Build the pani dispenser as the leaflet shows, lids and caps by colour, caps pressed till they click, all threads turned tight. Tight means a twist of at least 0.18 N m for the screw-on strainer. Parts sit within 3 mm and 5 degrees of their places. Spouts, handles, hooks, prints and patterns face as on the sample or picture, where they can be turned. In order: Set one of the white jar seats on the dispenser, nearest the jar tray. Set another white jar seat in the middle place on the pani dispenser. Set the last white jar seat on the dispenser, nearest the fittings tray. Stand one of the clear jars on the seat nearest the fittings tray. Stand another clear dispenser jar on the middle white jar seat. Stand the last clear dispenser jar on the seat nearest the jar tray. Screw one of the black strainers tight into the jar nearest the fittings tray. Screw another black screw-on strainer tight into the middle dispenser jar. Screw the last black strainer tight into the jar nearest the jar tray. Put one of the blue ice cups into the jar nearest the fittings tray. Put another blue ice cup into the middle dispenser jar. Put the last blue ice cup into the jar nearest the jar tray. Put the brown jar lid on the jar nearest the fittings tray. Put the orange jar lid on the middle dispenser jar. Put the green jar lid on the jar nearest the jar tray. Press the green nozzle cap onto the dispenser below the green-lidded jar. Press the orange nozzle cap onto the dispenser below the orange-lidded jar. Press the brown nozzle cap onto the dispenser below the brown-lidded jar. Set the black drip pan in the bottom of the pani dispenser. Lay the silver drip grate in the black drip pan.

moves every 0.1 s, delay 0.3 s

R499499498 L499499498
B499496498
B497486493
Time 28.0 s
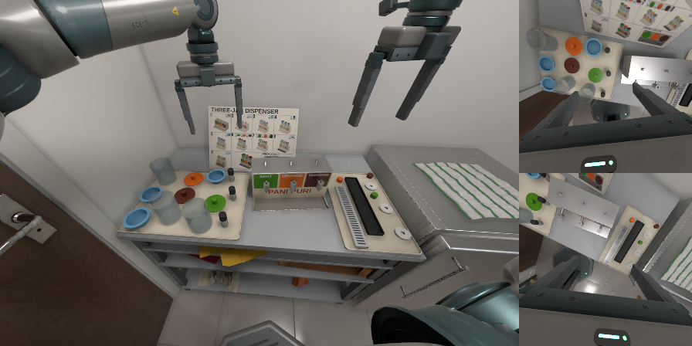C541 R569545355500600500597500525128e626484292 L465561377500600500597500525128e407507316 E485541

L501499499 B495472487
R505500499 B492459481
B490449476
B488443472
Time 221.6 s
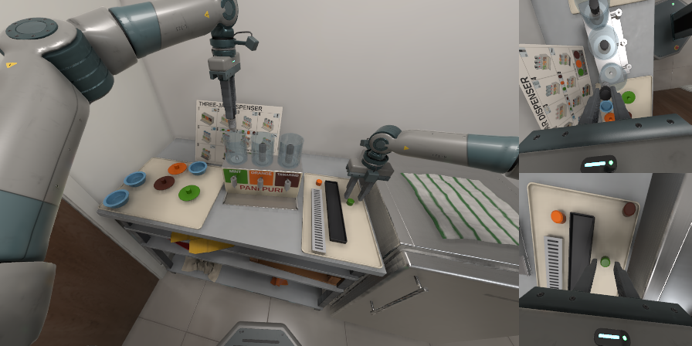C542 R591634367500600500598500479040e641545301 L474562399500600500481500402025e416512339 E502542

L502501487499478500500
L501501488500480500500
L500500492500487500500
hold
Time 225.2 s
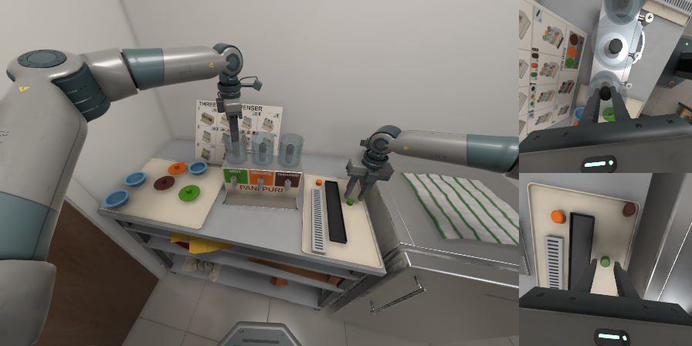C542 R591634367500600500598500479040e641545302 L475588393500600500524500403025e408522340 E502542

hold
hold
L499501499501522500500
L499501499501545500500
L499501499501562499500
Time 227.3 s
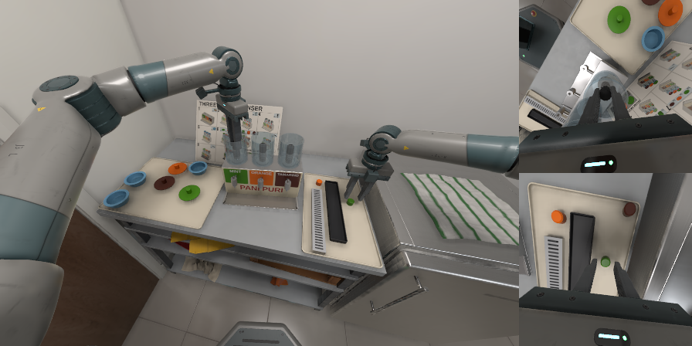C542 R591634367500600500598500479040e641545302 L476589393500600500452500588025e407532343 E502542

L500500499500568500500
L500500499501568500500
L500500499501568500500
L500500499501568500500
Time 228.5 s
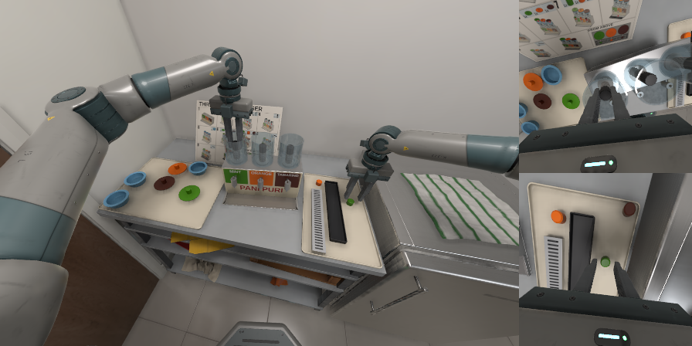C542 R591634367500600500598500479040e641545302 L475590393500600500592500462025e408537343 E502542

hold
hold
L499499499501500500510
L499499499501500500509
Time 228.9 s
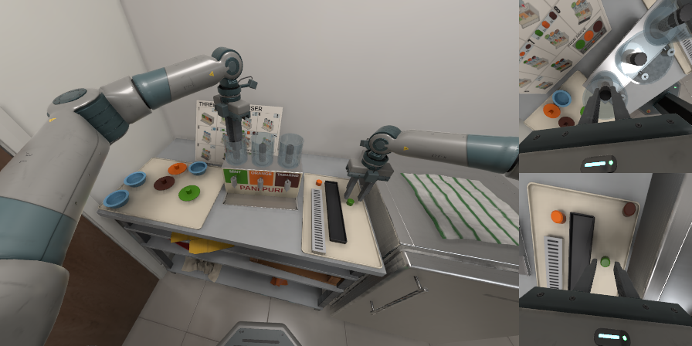C542 R591634367500600500598500479040e641545302 L475590393500600500571500429025e408538344 E502542

hold
hold
L499500499500496500500
L499500499500477500500e502497500
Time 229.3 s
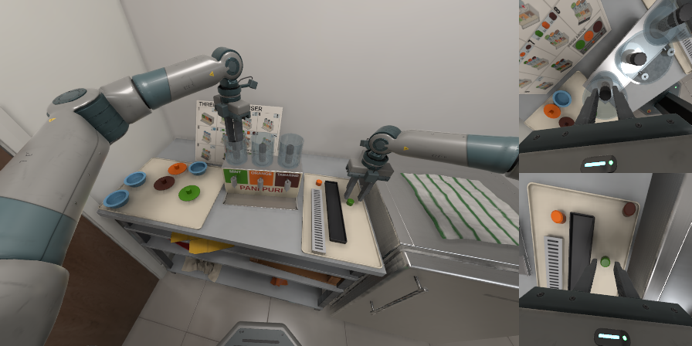C542 R591634367500600500598500479040e641545302 L475590393500600500570500429034e408538344 E502542

L499499499500455499500
L499499499500439499500
L499499499500433499500
L499499499500432500500
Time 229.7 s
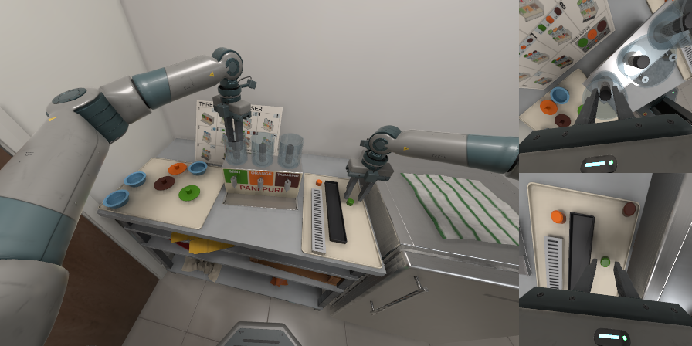C542 R591634367500600500598500479040e641545302 L475590393500600500580500440034e408538343 E502542

L499499499500432500500
L500499499500432500500
L499499499500432499500
L499499499500432499500e502495500
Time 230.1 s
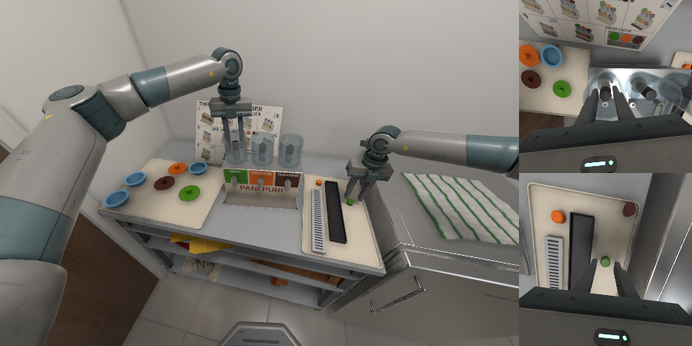C542 R591634367500600500598500479040e641545302 L475590393500600500599500516034e407536343 E502542

L499499499500432499500
L499499498500432500500
L499499498500432500500
L499499499500432500500
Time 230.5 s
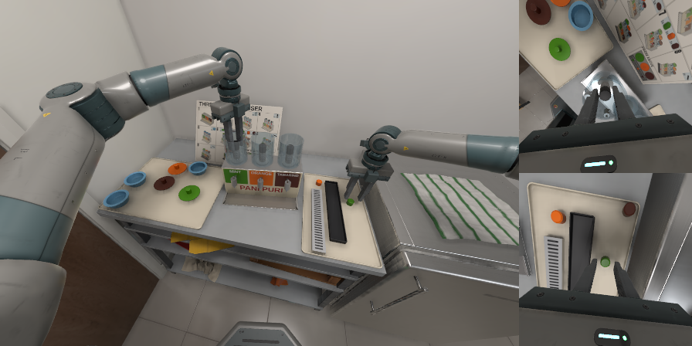C542 R591634367500600500598500479040e641545302 L475590393500600500555500584034e407535343 E502542

L499499499500432500500
L499499499500432499500
L499499499500432499500
L499499499500432500500e502494499
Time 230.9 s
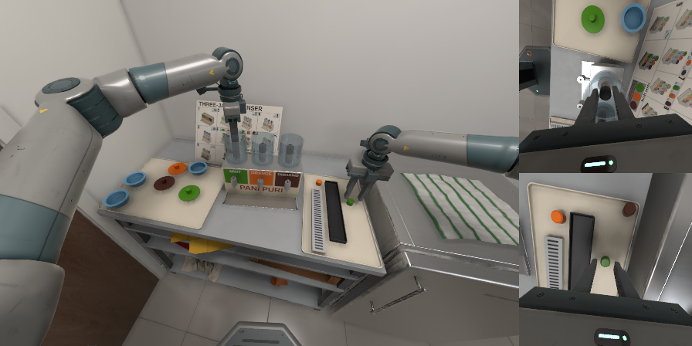C542 R591634367500600500598500479040e641545302 L475590393500600500475500597034e407533343 E502542

L499499499500432500500
L499499499500432500500
L499499499501432500500
L499499498500432500500
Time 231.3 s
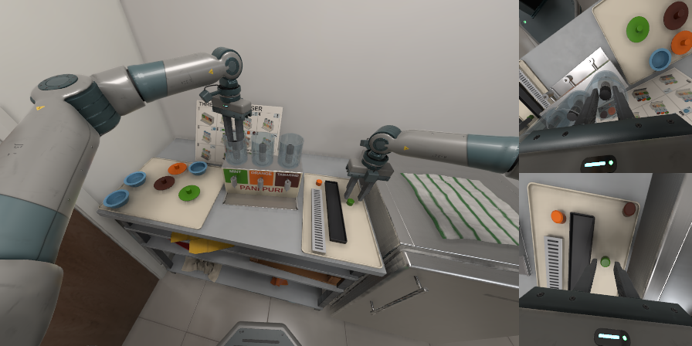C542 R591634367500600500598500479040e641545302 L475590393500600500412500547034e407531342 E502542

L499499498500432500500
L499499499500432500500
L499499499500432500500e504491499
L499499499500432500500
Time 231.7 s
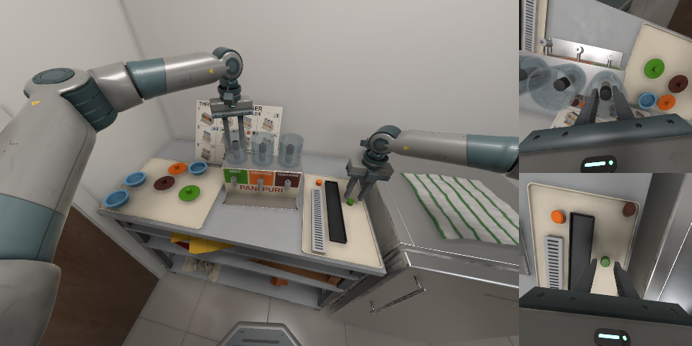C542 R591634367500600500598500479040e641545302 L476590393500600500406500467034e407529342 E502542

L499499499500432499500
L499499499500432500500
L499499499500436500500
L499499499500455500500
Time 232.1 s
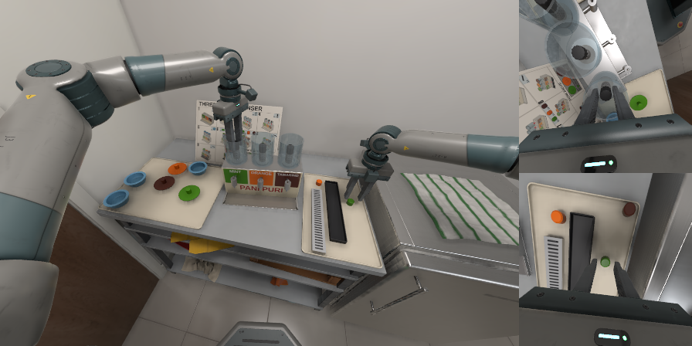C542 R591634367500600500598500479040e641545302 L475590393500600500461500408034e408526341 E502542

L499499499500477500500
hold
L499499498500499500485
hold
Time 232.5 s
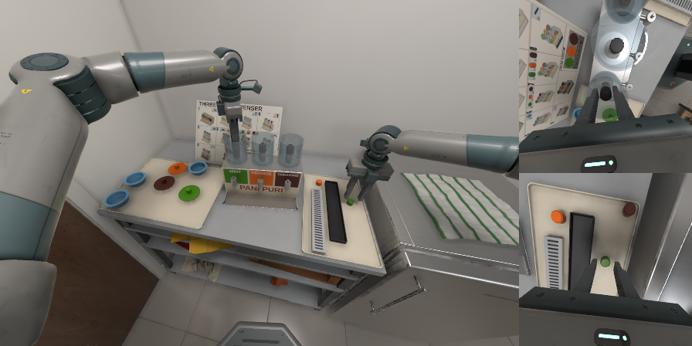C542 R591634367500600500598500479040e641545302 L475590393500600500528500404034e408523341 E502542

hold
hold
hold
hold
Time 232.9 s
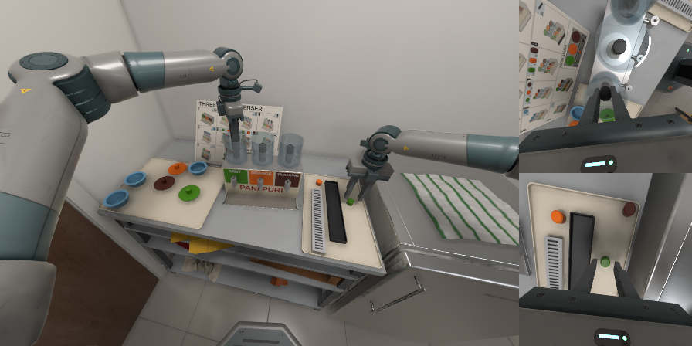C542 R591634367500600500598500479040e641545302 L475590393500600500531500405025e408523340 E502542

L499499499500523500500
L499499499500546500500
L499499499500563500500
L499499499500567500500
L499499499500568500500
L499499499500568500500
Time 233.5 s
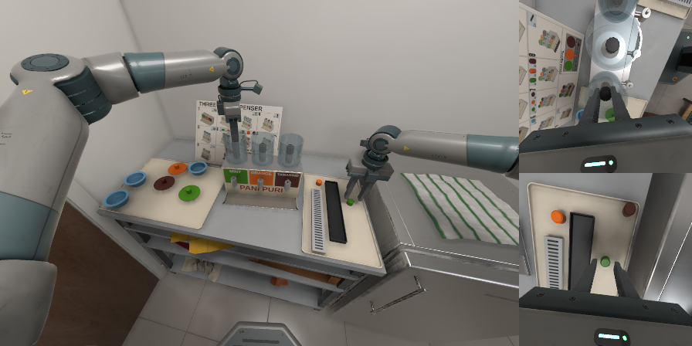C542 R591634367500600500598500479040e641545302 L476590393500600500508500400025e408524341 E502542

L499499499500568500500
L499499499500568500500e502506502
L499499500500568500500
L499499500500568500500
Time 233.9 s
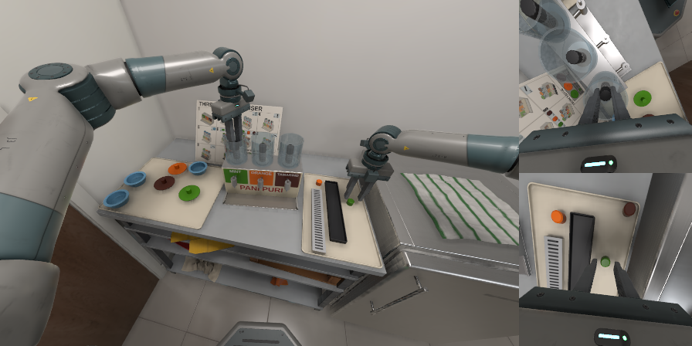C542 R591634367500600500598500479040e641545302 L476590393500600500432500426025e407527341 E502542

L499499500500568500500
L499499500500568500500
L499499500500568500500
L500499500500568500500
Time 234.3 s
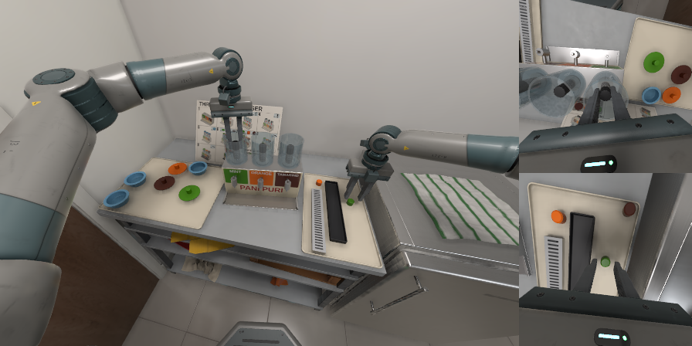C542 R591634367500600500598500479040e641545302 L475590393500600500400500500025e407529342 E502542

L500499500500568500500
L500499499501568500500
L500499499501568500500
L500499499500568500500
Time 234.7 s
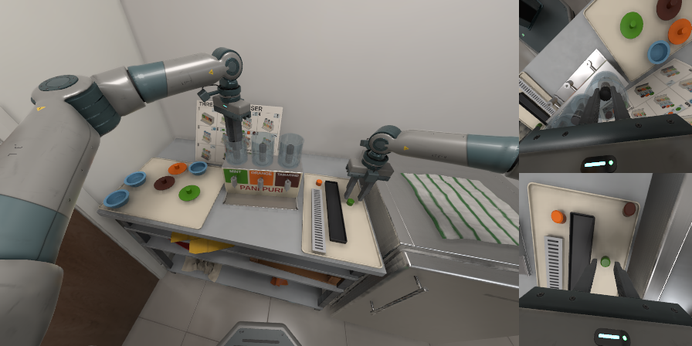C542 R591634367500600500598500479040e641545302 L475590393500600500433500574025e407532343 E502542

L500499499500568500500e503503501
L500499499501568500500
L500499499501569500500
L500499499500569500500
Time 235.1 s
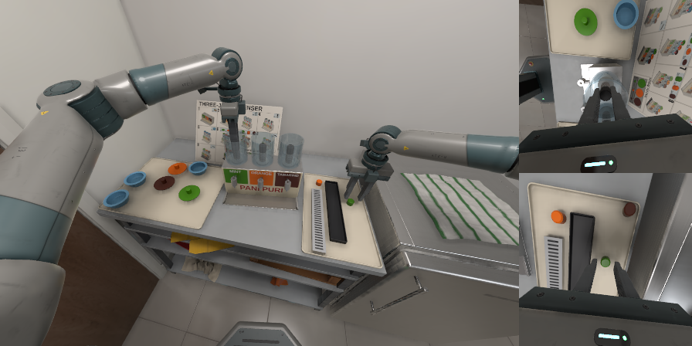C542 R591634367500600500598500479040e641545302 L475590393500600500509500600025e407534343 E502542

L500499499501568500500
L500499499501568500500
L500499499500568500500
L500499499500568500500
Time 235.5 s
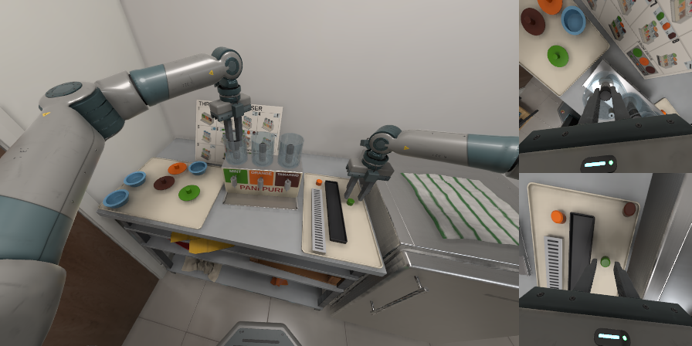C542 R591634367500600500598500479040e641545301 L475590393500600500580500560025e407535343 E502542

L499499498501568500500
L499499498501564500500
L499499499500545500500
L499499499500523500500
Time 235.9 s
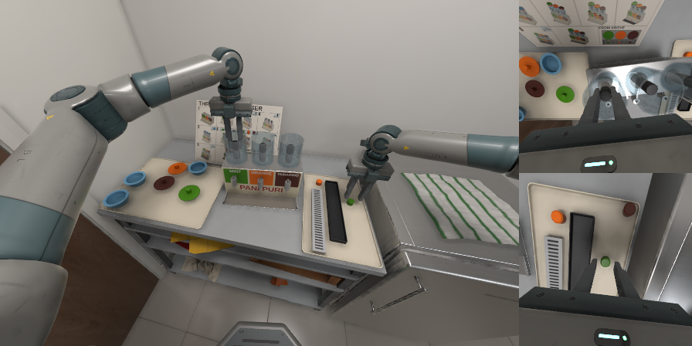C542 R591634367500600500598500479040e641545301 L475590393500600500598500482025e408537343 E502542

hold
hold
hold
L499499499500500500510
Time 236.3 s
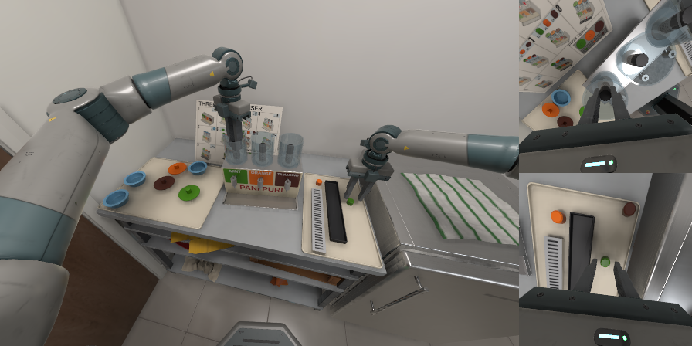C542 R591634367500600500598500479040e641545301 L475590393500600500571500430025e408538344 E502542

L499499499500500500509
hold
hold
L499499498501496500500
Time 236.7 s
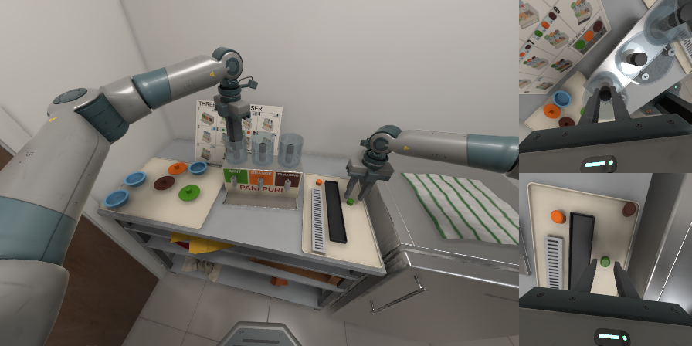C542 R591634367500600500598500479040e641545301 L475590393500600500570500429035e408538344 E502542

L499499498501477500500
L499499499500455499500e501496500
L499499499500439499500
L499499499500433499500
L499499498500432500500
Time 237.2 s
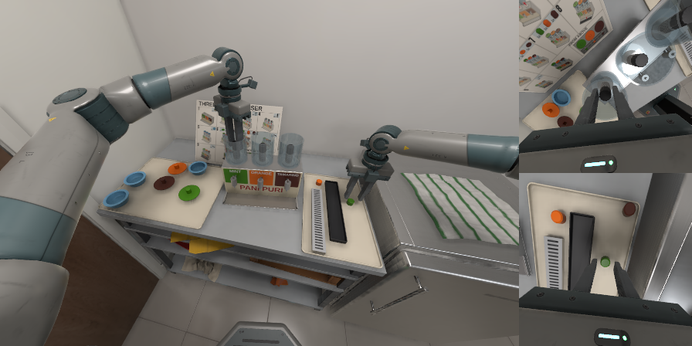C542 R591634367500600500598500479040e641545301 L476590393500600500576501435034e408538343 E502542

L499499499500432500500
L499499499500432500500
L499499499500432499500
L499499499500432499500
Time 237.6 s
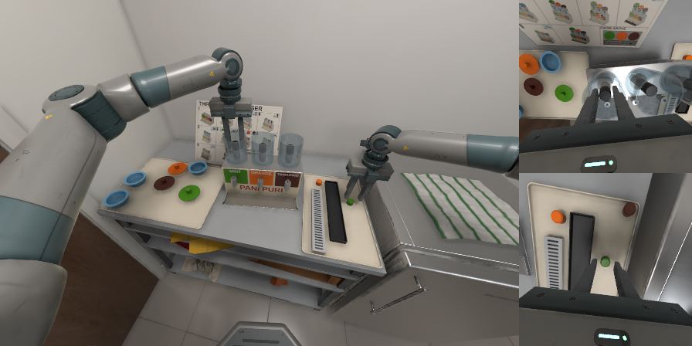C542 R591634367500600500598500479040e641545302 L475590393500600500600500506034e407536343 E502542

L498499499500432499500
L499499499500432500500
L499499499500432500500e503494500
L500499499500432500500
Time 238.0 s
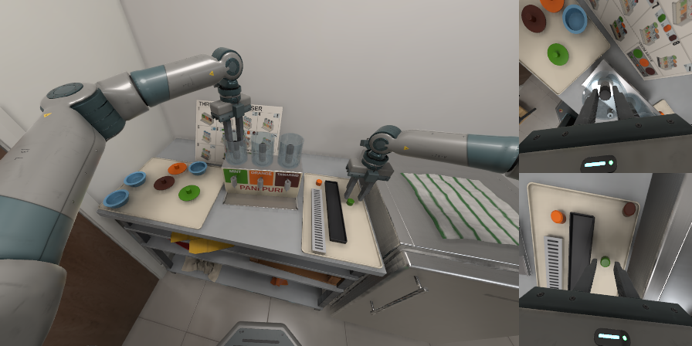C542 R591634367500600500598500479040e641545302 L475590393500600500563500578034e407535343 E502542

L499499499500432500500
L499499498500432500500
L499499499501432499500
L499499499501432499500
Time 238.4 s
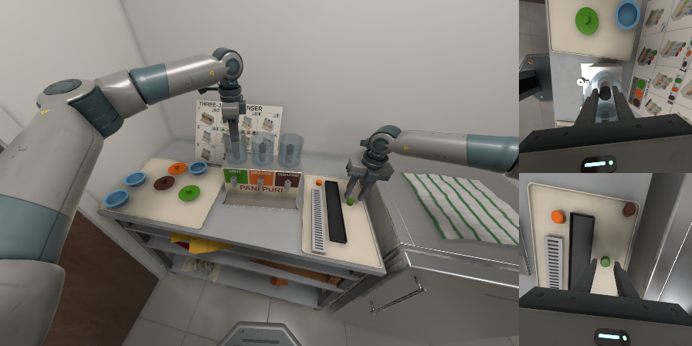C542 R591634367500600500598500479040e641545302 L476590393500600500485500599034e407533343 E502542

L499499499500432500500
L499499498500432500500e503492499
L499499499500432500500
L499499499500432500500
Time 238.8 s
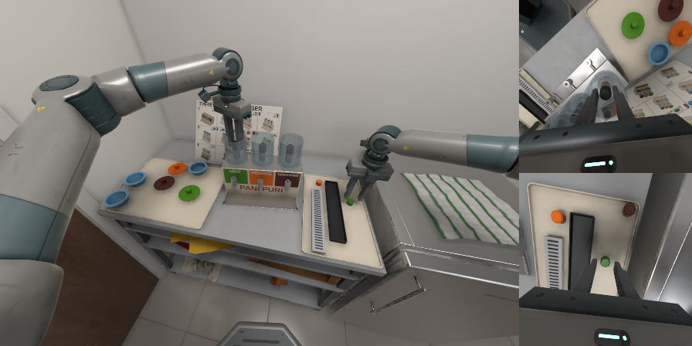C542 R591634367500600500598500479040e641545302 L476590393500600501417500556034e407532342 E502542

L499499499500432499500
L499499499500432500500
L499499499500432500500
L499499498500432500500
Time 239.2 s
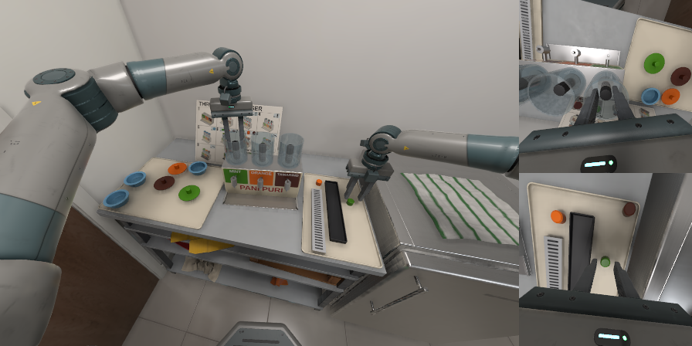C542 R591634367500600500598500479040e641545302 L475590393500600500403500477034e407529342 E502542

L499499498500432500500
L498499499500432500500
L499499499500435500500
L499499499500455500500e504493499
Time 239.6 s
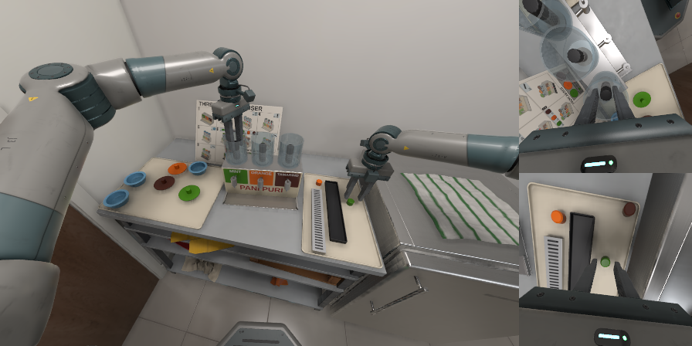C542 R591634367500600500598500479040e641545302 L476590393500600500452500413034e408526341 E502542

L499499499500477500500
L499499499
L499499499500499499485
hold
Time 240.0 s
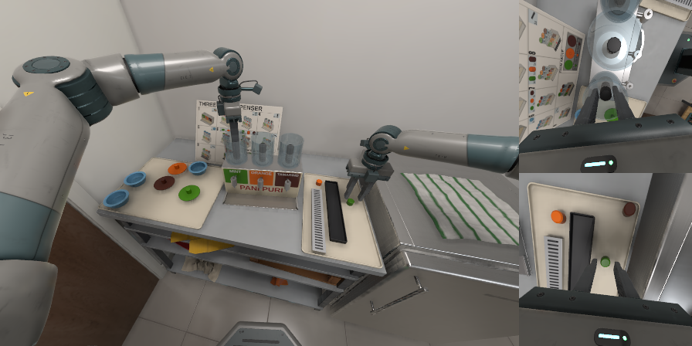C542 R591634367500600500598500479040e641545302 L476590393500600500525500403034e408524341 E502542

hold
L499499499500500500500
hold
hold
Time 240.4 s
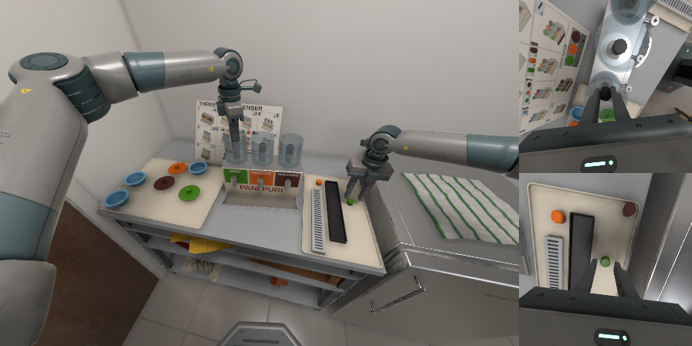C542 R591634367500600500598500479040e641545302 L475590393500600500531500405025e408523340 E502542

L499499499500523500500
L499499499501546500500
L499499499500563500500
L499499499500567500500
L499499499500568500500
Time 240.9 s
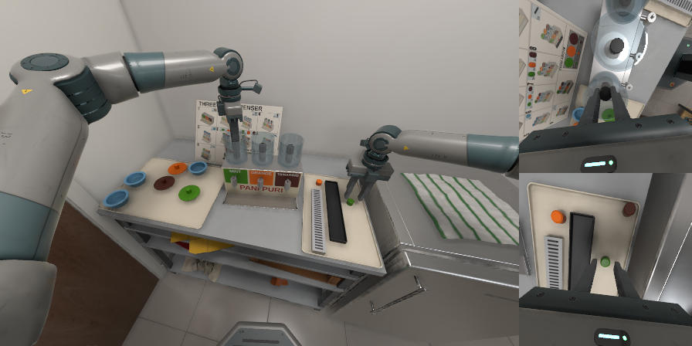C542 R591634367500600500598500479040e641545302 L476590393500600500517500402025e408523341 E502542

L499499499500568500500
L499499499500568500500
L499499499500568500500
L499499500500568500500
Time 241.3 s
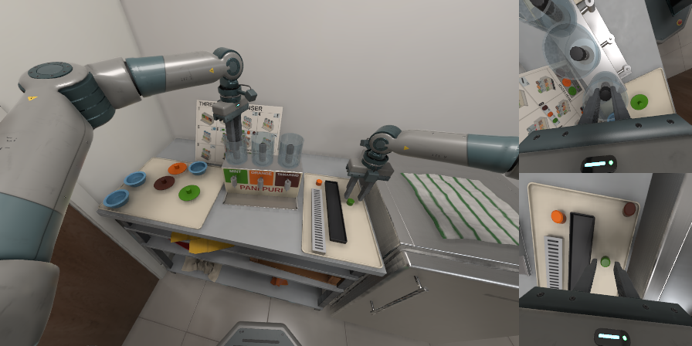C542 R591634367500600500598500479040e641545302 L476590393500600500441500420025e408526341 E502542

L499499500500568500500
L499499500500568500500e503505502
L499499500500568500500
L499499500500568500500
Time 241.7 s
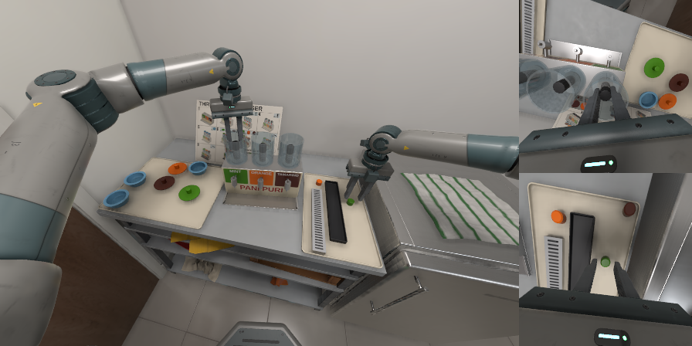C542 R591634367500600500598500479040e641545302 L475590393500600500401500489025e407529342 E502542

L500499500500569500500
L500499500500569500500
L500499499500568500500
L500499499501568500500
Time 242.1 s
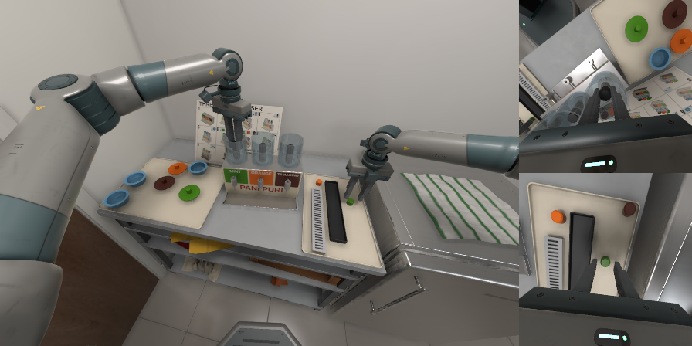C542 R591634367500600500598500479040e641545302 L475590393500600500425500566025e407531342 E502542

L500499499500568500500
L500499499500568500500
L500499499500568500500
L500499499501568500500
